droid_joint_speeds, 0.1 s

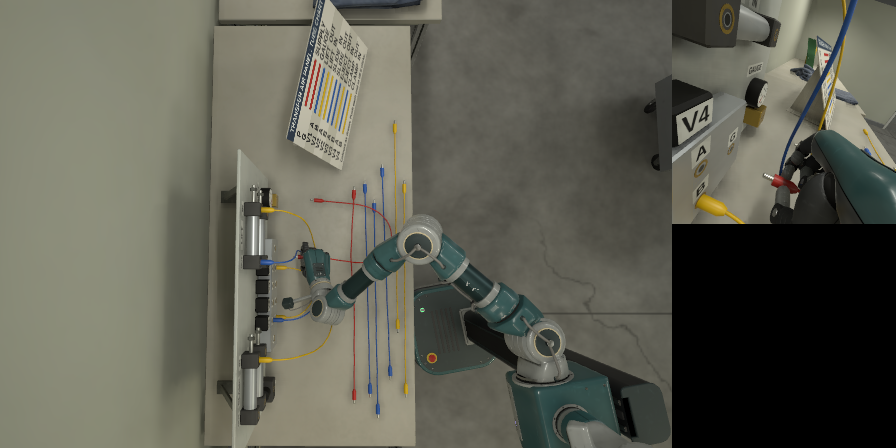R joints 96 55 -123 90 -133 91 -26, 571 -451 81, 31 -27 -91, -22 -95 21, 0, tips 18 35 106, 19 56 108, 7 45 63, -10 43 56, -21 38 54. Torso joints 723. Camera 467 -437 1320, -1 -7 -100, -98 18 0

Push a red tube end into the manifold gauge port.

[-0.05, -0.02, 0.01, -0.32, -0.02, -0.29, -0.26, 1.00, 0.000, 0.000, 0.000, 0.000, 0.000, 0.000, 0.000, 0.000, 0.000, 0.000, 0.000, 0.000, 0.000, 0.000, 0.000, 0.000]
